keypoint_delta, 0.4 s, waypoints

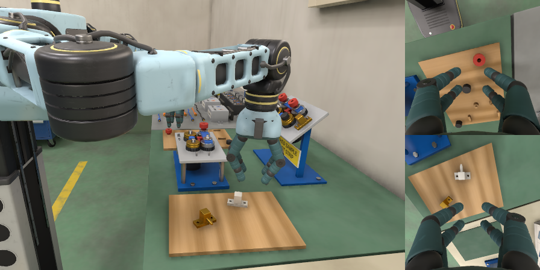R 112 255 494, 1 100 1, 98 0 -20, 31, tips 19 -23 131, 19 24 131, -19 23 131, -19 -23 131. L -97 324 1035, 0 100 -1, 9 1 100, 39, tips 19 28 131, 19 -28 131, -19 -27 131, -19 27 131. Base. Camera 392, 1 34 94, 100 -3 0

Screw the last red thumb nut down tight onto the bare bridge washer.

R500500500505500499496500501t500499500i500500501m500500500r500500500 L493518518490499506507500497t500500500i500500500m500500500r500499500 B500500500
